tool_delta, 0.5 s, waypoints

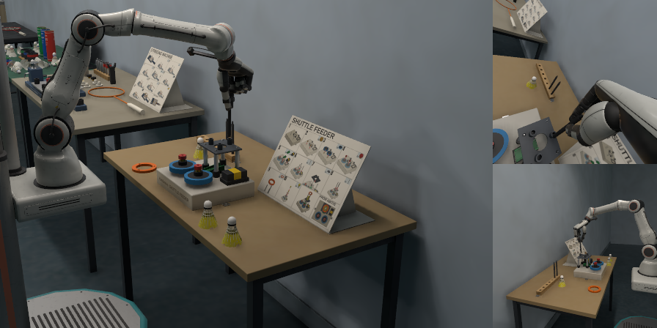R -59 565 2164, 0 100 1, 37 -1 93, 0, tips 21 50 177, 23 78 179, 9 63 92, -14 61 82, -31 58 74. Base. Camera 875, 0 35 94, 100 0 0

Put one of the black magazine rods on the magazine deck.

R499499501494502500500t501507498i501491497m500499501r500500500l501500500 B500500500
